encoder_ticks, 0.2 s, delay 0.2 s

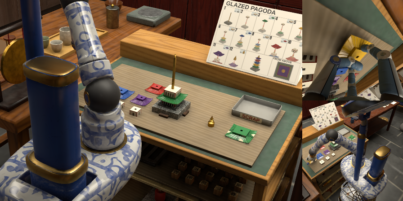R joints -60 40 -17 108 -31 19 77, 484 320 851, 45 -1 -89, 89 -1 45, 38, tips 0 16 116, 30 13 149, -29 12 149. Torso joints 522. Base. Camera -944 -722 1777, 76 42 -50, 50 -87 4
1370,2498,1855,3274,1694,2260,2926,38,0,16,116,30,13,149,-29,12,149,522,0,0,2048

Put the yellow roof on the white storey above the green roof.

1363,2408,1828,3260,1754,2421,2979,23,0,15,117,19,11,146,-19,11,147,523,0,0,2048
